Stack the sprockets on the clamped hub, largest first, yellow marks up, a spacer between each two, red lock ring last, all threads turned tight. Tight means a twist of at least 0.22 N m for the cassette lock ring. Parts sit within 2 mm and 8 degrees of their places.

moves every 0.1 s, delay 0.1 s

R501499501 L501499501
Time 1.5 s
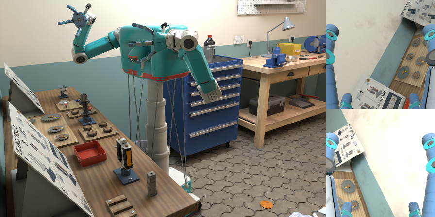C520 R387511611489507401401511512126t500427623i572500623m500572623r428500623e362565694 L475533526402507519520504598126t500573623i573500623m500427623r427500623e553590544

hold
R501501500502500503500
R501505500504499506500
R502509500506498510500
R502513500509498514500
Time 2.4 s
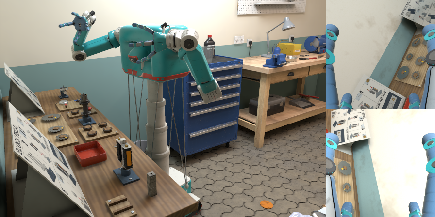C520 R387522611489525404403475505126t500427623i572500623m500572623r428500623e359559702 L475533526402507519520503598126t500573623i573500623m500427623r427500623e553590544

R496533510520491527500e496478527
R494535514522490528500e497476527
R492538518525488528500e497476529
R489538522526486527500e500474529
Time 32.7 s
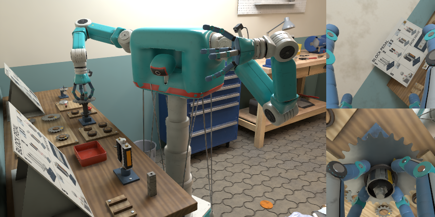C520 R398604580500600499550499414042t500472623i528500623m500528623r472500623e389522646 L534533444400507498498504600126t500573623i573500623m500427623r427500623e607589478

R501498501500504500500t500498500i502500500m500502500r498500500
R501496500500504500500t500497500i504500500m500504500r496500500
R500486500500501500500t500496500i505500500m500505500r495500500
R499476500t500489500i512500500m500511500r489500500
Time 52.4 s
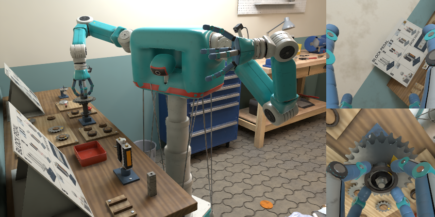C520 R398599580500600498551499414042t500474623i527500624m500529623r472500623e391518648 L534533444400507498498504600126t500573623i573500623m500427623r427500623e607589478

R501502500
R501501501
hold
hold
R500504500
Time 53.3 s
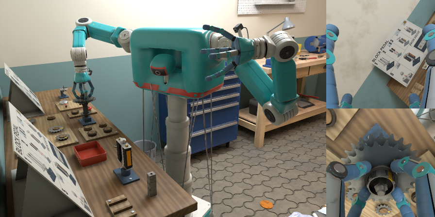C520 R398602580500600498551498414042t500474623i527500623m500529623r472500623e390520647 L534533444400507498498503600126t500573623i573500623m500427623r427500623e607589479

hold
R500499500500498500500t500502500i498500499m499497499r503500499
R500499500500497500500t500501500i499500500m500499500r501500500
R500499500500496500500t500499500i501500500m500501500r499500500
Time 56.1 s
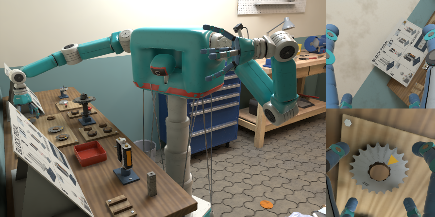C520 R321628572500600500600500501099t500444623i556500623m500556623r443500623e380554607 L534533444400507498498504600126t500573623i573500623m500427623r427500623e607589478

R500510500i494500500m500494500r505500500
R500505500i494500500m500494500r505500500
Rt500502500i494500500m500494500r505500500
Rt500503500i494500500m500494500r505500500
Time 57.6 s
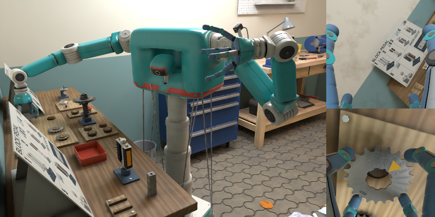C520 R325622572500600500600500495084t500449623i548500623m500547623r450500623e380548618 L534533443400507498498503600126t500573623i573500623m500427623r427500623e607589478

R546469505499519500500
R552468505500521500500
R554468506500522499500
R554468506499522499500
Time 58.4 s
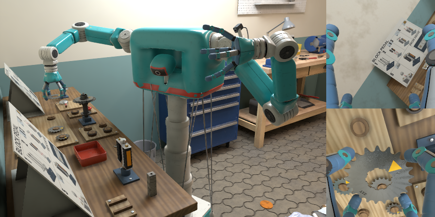C520 R368596577499600501579501439084t500449623i548500623m500547623r450500623e388522644 L534533444400507498498503600126t500573623i573500623m500427623r427500623e607589478

R560485505499523499500
R556496505499521499500
R546506504500516499500
R531512502500510499500
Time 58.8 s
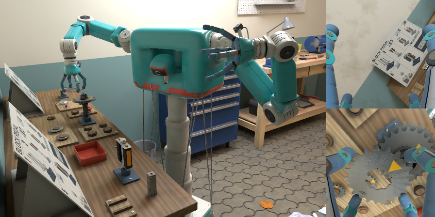C520 R393592579500600500556500417084t500449623i548500623m500547623r450500623e392517648 L534533444400507498498504600126t500573623i573500623m500427623r427500623e607589478

R514514501
R504512500
R501506500500500500500
hold
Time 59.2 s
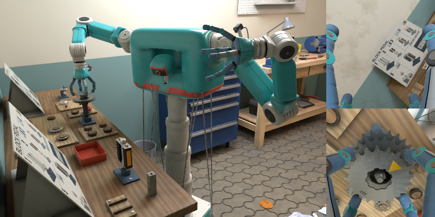C520 R398598579500600500551500414084t500449623i548500623m500547623r450500623e390520647 L534533444400507498498503600126t500573623i573500623m500427623r427500623e607589478

hold
R500499500
R501500500
R501502500
R501502500
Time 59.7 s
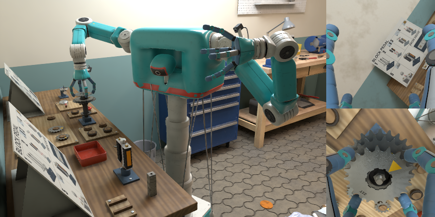C520 R398598579500600501551500414084t500449623i548500623m500547623r450500623e390520646 L534533444400507498498504600126t500573623i573500623m500427623r427500623e607589478

R500501500
hold
hold
R501499500
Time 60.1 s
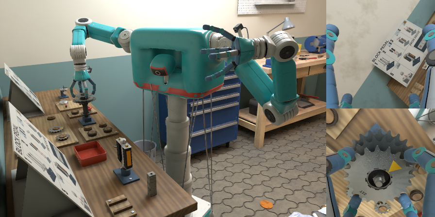C520 R398599579500600501551500414084t500449623i548500623m500547623r450500623e390521646 L534533444400507498498504600126t500573623i573500623m500427623r427500623e607589478

hold
R501499501
R500499502
hold
R499498500
hold
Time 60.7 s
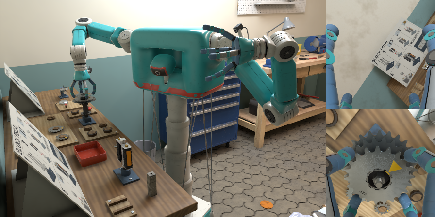C520 R398599580500600500551500414084t500449623i548500623m500547623r450500623e390521646 L534533443400507498498503600126t500573623i573500623m500427623r427500623e607589478

R500500500
R501502500
hold
hold
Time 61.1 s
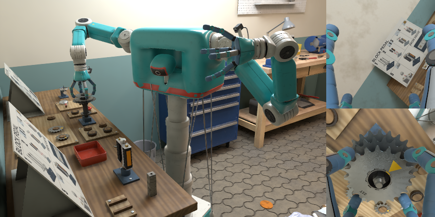C520 R398600579500600501551500414084t500449623i548500623m500547623r450500623e390521646 L534533444400507498498504600126t500573623i573500623m500427623r427500623e607589478

hold
R500503501
R500507501
hold
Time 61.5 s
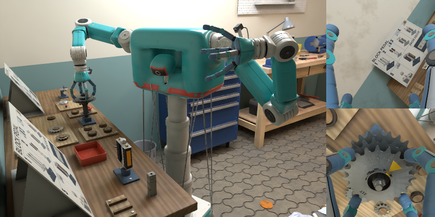C520 R398602579500600500551500414084t500449623i548500623m500547623r450500623e389522646 L534533444400507498498504600126t500573623i573500623m500427623r427500623e607589478

R500501500
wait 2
Rt500501500i497500500m500497500r503500500
Ri499500500m500499500r501500500
Rt500499500i501500500m500501500r499500500
Rt500498500i502500500m500502500r498500500
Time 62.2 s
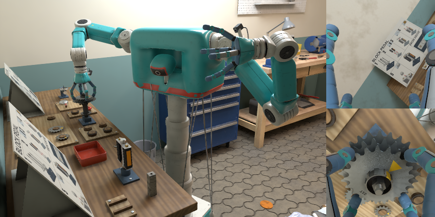C520 R398602579500600500551500414085t500449623i548500623m500547623r450500623e389522646 L534533444400507498498504600126t500573623i573500623m500427623r427500623e607589478

Rt500496500i504500500m500503500r497500500
Rt500495500i507500500m500507500r495500500
Rt500497500r496500500
Rt500499500
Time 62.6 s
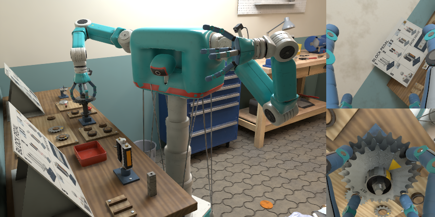C520 R398602579500600500551500414094t500445623i553500623m500552623r446500623e389522646 L534533444400507498498504600126t500573623i573500623m500427623r427500623e607589478

hold
hold
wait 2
R501488501t500511500i491500500m500492500r509500500
R499477502t500515500i488500500m500488500r512500500
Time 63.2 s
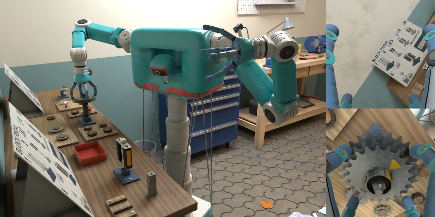C520 R398602579500600501551500414096t500445623i555500623m500554623r445500623e389521646 L534533444400507498498503600126t500573623i573500623m500427623r427500623e607589478

R490472511t500512500i488500500m500488500r512500500
R480475522i490500500m500494500r506500500
R469483534t500502500i495500500m500495500r505500500
R462494541t500500501i499500500m500499500r501500500
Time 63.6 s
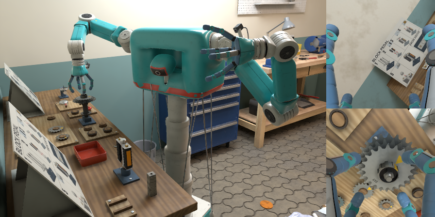C520 R392592586500600500551500414071t500459623i542500623m500543623r457500623e398510654 L534533443400507498498504600126t500573623i573500623m500427623r427500623e607589478

R462510541t500504499i494500499m500493499r507500499
R467525537t500503500i498500500m500497500r503500500
R476541527t500505499i494500499m500494499r506500499
R485551517t500500501i501500500m500500501r500500501
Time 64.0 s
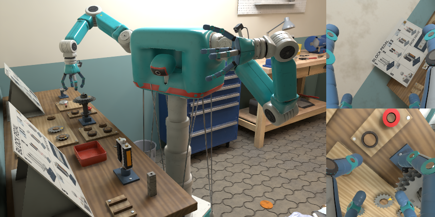C520 R377598602500600500551500414063t500462623i538500623m500538623r462500623e402507656 L534533444400507498498504600126t500573623i573500623m500427623r427500623e607589478

R493552509t500499500m500501500
R496546505
R499536502m500501500
R500526501
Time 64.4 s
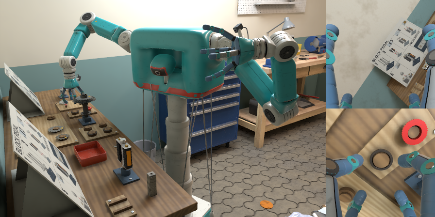C520 R374620605501600500551500414064t500461623i538500623m500538623r461500624e395518653 L534533444400507498498503600126t500573623i573500623m500427623r427500623e607589478

R500513501
hold
R501499500
hold
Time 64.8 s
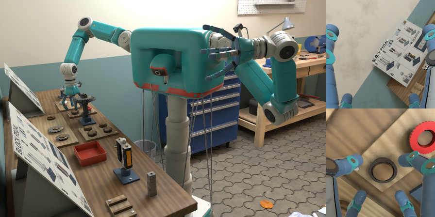C520 R374625605500600500551500414064t500461623i539500623m500539623r461500624e393520652 L534533444400507498498504600126t500573623i573500623m500427623r427500623e607589478

R501500500t500504500i496500500m500496500r505500499
R501506499t500505500m500495500r506500499
R501512498i496500500m500495500
R501513498t500505500i496500500m500495500r505500500
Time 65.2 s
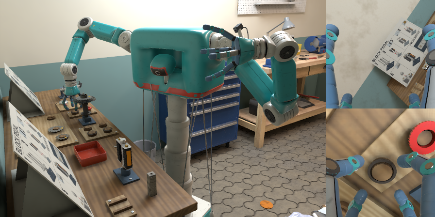C520 R374627605500600500551500414057t500465623i536500623m500535623r465500623e392523652 L534533444400507498498504600126t500573623i573500623m500427623r427500623e607589478

R501510499t500505500i496500500m500495500r504500500
R501506500t500505500i496500500m500495500r504500500
Rt500505500i496500500m500495500r504500500
Rt500505500i496500500m500495500r504500500
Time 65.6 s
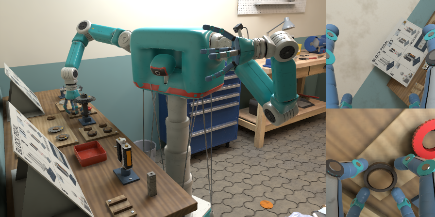C520 R374631604500600500551500414046t500471623i531500623m500530623r470500623e391525651 L534533444400507498498503600126t500573623i573500623m500427623r427500623e607589478

Rt500505500i496500500m500495500r504500500
Rt500499500i496500500m500500499r502500500
Ri496500500m500500499r499500500
Rt500504499i498500500m500495499r503500499
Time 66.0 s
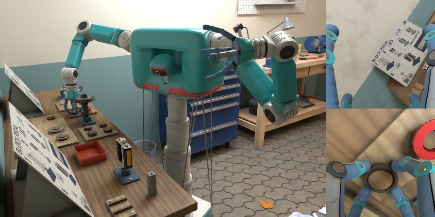C520 R374631604500600500551500414044t500472623i528500623m500529623r472500623e391525651 L534533444400507498498504600126t500573623i573500623m500427623r427500623e607589478

Ri498500499
Rm500495499r504500499
Rt500503499i498500499
hold
hold
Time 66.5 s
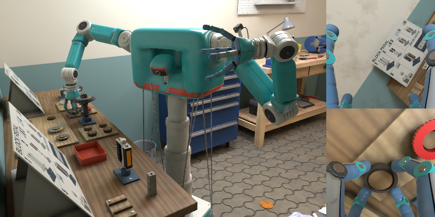C520 R374631604500600500551500414042t500473623i528500623m500528623r472500623e391525651 L534533444400507498498504600126t500573623i573500623m500427623r427500623e607589478

R501485500
R501469498
R504453495
R509442491
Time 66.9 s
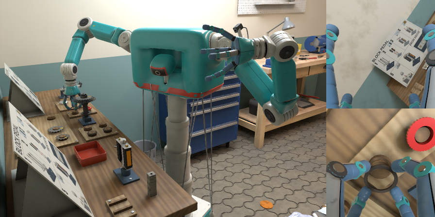C520 R375620603500600500551500414042t500473623i528500623m500528623r472500623e395517653 L534533444400507498498504600126t500573623i573500623m500427623r427500623e607589478

R513435487
R517436482500500500500e519475510
R527451471
R536468461
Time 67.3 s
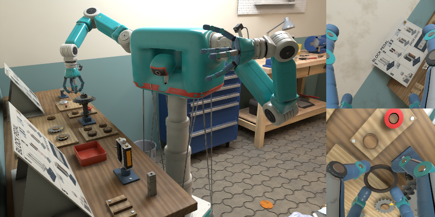C520 R383595595499600500551500414042t500473623i528500623m500528623r472500623e401507656 L534533444400507498498504600126t500573623i573500623m500427623r427500623e607589478

R540489458
R536503461
R523512475
R510515490
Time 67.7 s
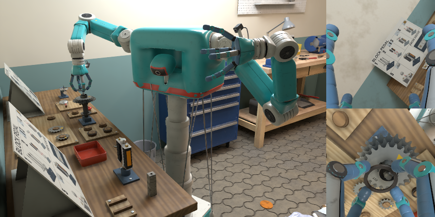C520 R397594580499600501551501414042t500473623i528500623m500528623r472500623e392517648 L534533443400507498498503600126t500573623i573500623m500427623r427500623e607589478

R503511499
R501503501499500500500
hold
hold
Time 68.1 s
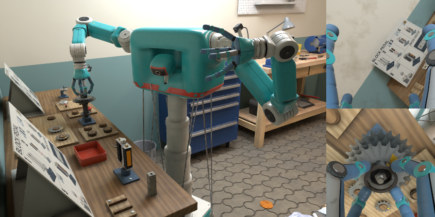C520 R398597580500600500551500414042t500473623i528500623m500528623r472500623e391519647 L534533444400507498498503600126t500573623i573500623m500427623r427500623e607589478

R500500500
R500502501
R500502501
R500502500
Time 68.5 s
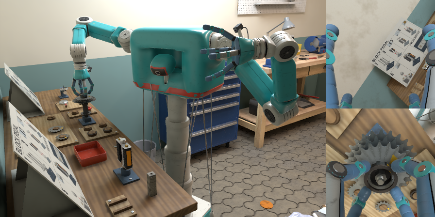C520 R398598580500600500551500414042t500473623i528500623m500528623r472500623e390519647 L534533444400507498498504600126t500573623i573500623m500427623r427500623e607589478

hold
R500500500
hold
R501499500
R501499501
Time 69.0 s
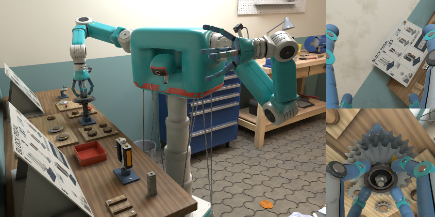C520 R398599580500600500551500414042t500473623i528500623m500528623r472500623e390520647 L534533444400507498498504600126t500573623i573500623m500427623r427500623e607589478

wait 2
R499499501
hold
R500499500
R500500499
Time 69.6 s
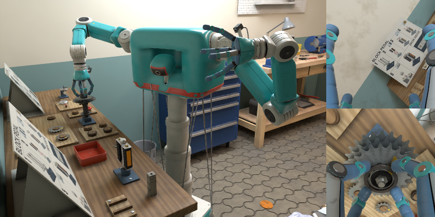C520 R398599580500600500551500414042t500473623i528500623m500528623r472500623e390519647 L534533444400507498498503600126t500573623i573500623m500427623r427500623e607589478

R501502500
hold
hold
hold
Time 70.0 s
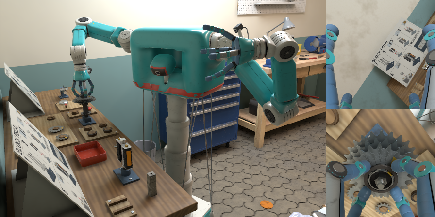C520 R398600580500600500551500414042t500473623i528500623m500528623r472500623e390520647 L534533444400507498498503600126t500573623i573500623m500427623r427500623e607589478

R500501500
R500503500
hold
hold
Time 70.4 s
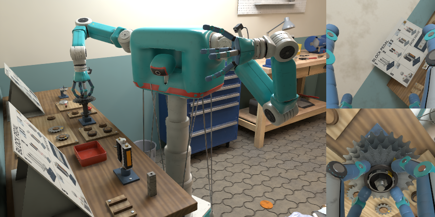C520 R398601580500600500551500414042t500473623i528500623m500528623r472500623e390521646 L534533444400507498498503600126t500573623i573500623m500427623r427500623e607589478

hold
R500499501500502501500t500502500i499500500m500497500r501500500
R500499501500504501500t500501500i500500501m500499500r501500500
R501499500500504500500t500498500i502500500m500501500r498500500
R500497500499504500500t500497500i503500500m500503500r497500500
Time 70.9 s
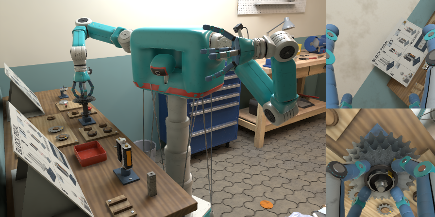C520 R398601580499600500548501412043t500473624i529500623m500529624r472500623e390521646 L534533444400507498498504600126t500573623i573500623m500427623r427500623e607589478

R500485500499502500500t500496500i504500500m500504500r496500500
R497474496t500492500i508500500m500508500r492500500
R484475480500502500500t500485500i515500500m500515500r485500500
R469485463501506500500t500479500i522500500m500521500r478500500
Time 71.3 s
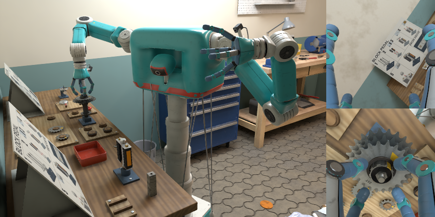C520 R397594578499600499546500411056t500466624i534500623m500534624r466500623e390519646 L534533444400507498498504600126t500573623i573500623m500427623r427500623e607589478

R461504454501508499500i517500500r483500500
R462522454500508499500m500510499
R467537459500507500500t500497499e483537458
R471546465500507501500e489535459
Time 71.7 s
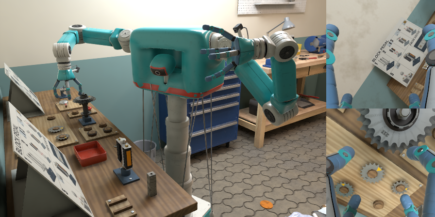C520 R381598559501600500536500407092t500447624i553500623m500553624r447500624e381534628 L534533443400507498498503600126t500573623i573500623m500427623r427500623e607589478

R474550470500507501500
R478549475500506501500
R487541485
R494531494
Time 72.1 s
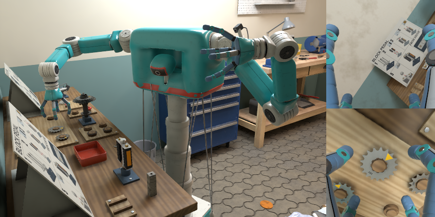C520 R371619546501600501527501404093t500447623i553500623m500553623r447500623e379548615 L534533443400507498498503600126t500573623i573500623m500427623r427500623e607589478

R498517499
hold
hold
hold
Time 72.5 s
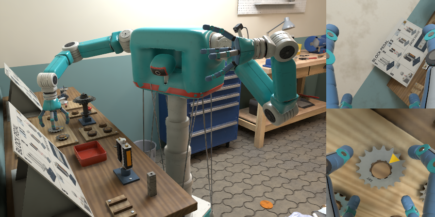C520 R370625545500600500527500404093t500447623i553500623m500553623r447500623e380550614 L534533443400507498498503600126t500573623i573500623m500427623r427500623e607589478

R501506501t500506500i496500500m500496500r503500500
R500513501t500507500m500495500r504500500
R500514501i496500500m500495500r504500500
R500510501t500502500i495500500m500495500r504500500
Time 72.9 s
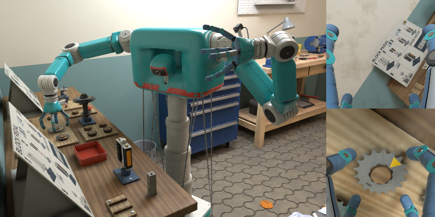C520 R370630546500600500527500404083t500453623i550500623m500549623r450500623e380553613 L534533443400507498498503600126t500573623i573500623m500427623r427500623e607589478

R501505501i495500500m500495500r504500500
Ri495500500m500495500r504500500
Rt500502500i495500500m500495500r504500500
Rt500504500i495500500m500495500r505500500
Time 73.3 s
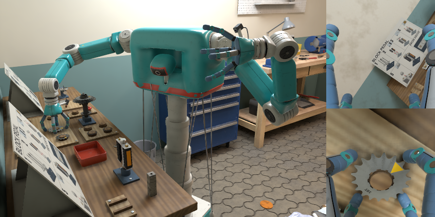C520 R370631546500600500527500404077t500453623i545500623m500544623r454500623e380554613 L534533443400507498498503600126t500573623i573500623m500427623r427500623e607589478

Rt500505500i495500500m500495500r505500500
Rt500505500i495500500m500495500r505500500
Rt500501500i497500500m500497500r503500500
Rt500502499i497500499m500496499r504500499
hold
Rt500502500
Rr503500500
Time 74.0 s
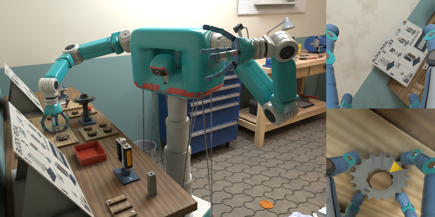C520 R370631546500600500527500404072t500456623i542500623m500542623r457500623e380554613 L534533443400507498498503600126t500573623i573500623m500427623r427500623e607589478

hold
R500497500
R501487501
R502474503
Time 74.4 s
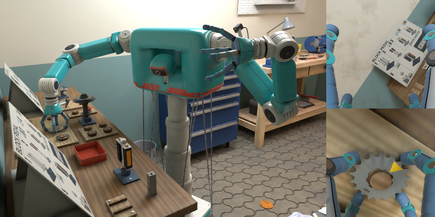C520 R370631546500600500527500404072t500456623i542500623m500542623r456500623e380553613 L534533443400507498498503600126t500573623i573500623m500427623r427500623e607589478

R508461510499498500500
R516453518500495500500
R521449525500493500500
R523448528500492500500e504462531
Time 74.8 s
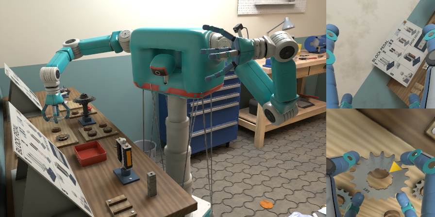C520 R374614551499600500532500405072t500456623i542500623m500542623r456500623e380541623 L534533443400507498498503600126t500573623i573500623m500427623r427500623e607589478

R525449530500491500500
R528452532500491500500
R533467538501491499500
R536482542501492499500
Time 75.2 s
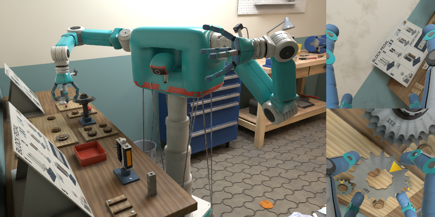C520 R385594564498600500543500410072t500456623i542500623m500542623r456500623e384525638 L534533444400507498498504600126t500573623i573500623m500427623r427500623e607589479

R533499539500493500500
R526509529500495500500
R514514516
R504513505
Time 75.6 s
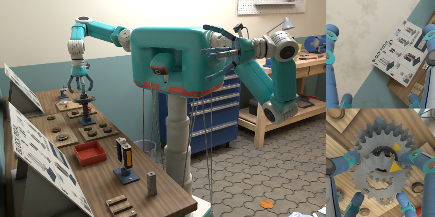C520 R398595579498600500551501414072t500456623i542500623m500542623r456500623e390518647 L534533444400507498498504600126t500573623i573500623m500427623r427500623e607589479

R500508501
hold
hold
hold
